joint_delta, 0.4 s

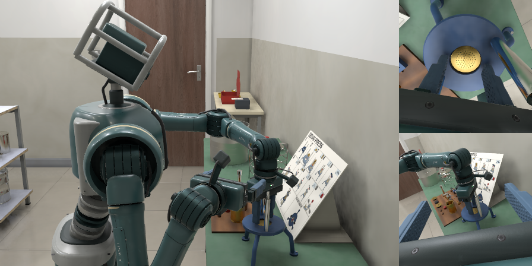R joints 2 22 57 139 -68 93 -22, 301 -279 324, 60 79 -7, 80 -61 -3, 110. L joints 87 2 -91 80 -93 89 20, 440 -68 117, -1 1 -100, -85 -53 0, 51. Torso joints 365. Base. Camera 88 -1098 655, 15 96 -26, 99 -15 0

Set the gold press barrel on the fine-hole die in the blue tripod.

L575504559502560568501500 B500500500
